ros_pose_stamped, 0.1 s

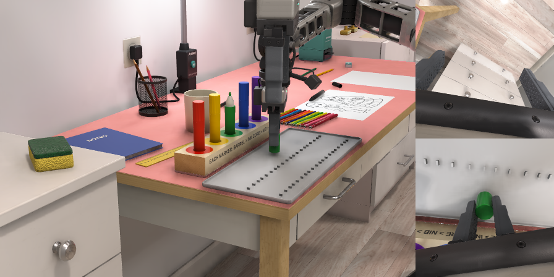R 421 -161 791, 0 0 -100, -1 100 0, 22. L 376 321 1022, 0 0 -100, 0 100 0, 110. Base. Camera 306 1178 1212, 18 -94 -30, -98 -19 -1
right_pose: {position: {x: 0.4206, y: -0.1609, z: 0.7911}, orientation: {x: 0.005, y: -1.000, z: -0.001, w: 0.002}}
right_gripper: {position: 0.0223}
left_pose: {position: {x: 0.3764, y: 0.3214, z: 1.0216}, orientation: {x: -0.001, y: 1.000, z: 0.000, w: 0.000}}
left_gripper: {position: 0.1100}
base: {forward: 0.0000, left: 0.0000, turn_left: 0.000}

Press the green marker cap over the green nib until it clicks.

right_pose: {position: {x: 0.4337, y: -0.1613, z: 0.8311}, orientation: {x: 0.005, y: -1.000, z: -0.001, w: 0.001}}
right_gripper: {position: 0.0117}
left_pose: {position: {x: 0.3761, y: 0.3216, z: 1.0217}, orientation: {x: -0.001, y: 1.000, z: 0.000, w: 0.000}}
base: {forward: 0.0002, left: 0.0000, turn_left: 0.000}
